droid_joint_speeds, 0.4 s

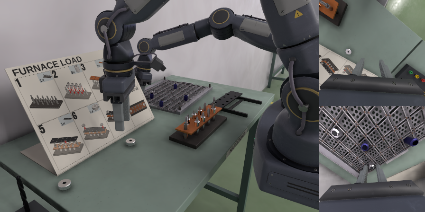R joints 2 77 18 37 -31 63 -41, 704 -116 28, 12 17 -98, -82 58 0, 25. L joints -21 30 -38 100 -2 51 12, 459 291 146, 0 0 -100, -40 92 0, 44. Torso joints 572. Base. Camera 100 716 418, 47 -79 -39, -86 -51 -1

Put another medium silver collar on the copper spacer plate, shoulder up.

[0.00, 0.00, 0.00, 0.00, 0.00, 0.00, 0.00, 1.00, 0.00, 0.00, 0.00, 0.00, 0.00, 0.00, 0.00, 0.60, 0.000, 0.000, 0.000, 0.000]
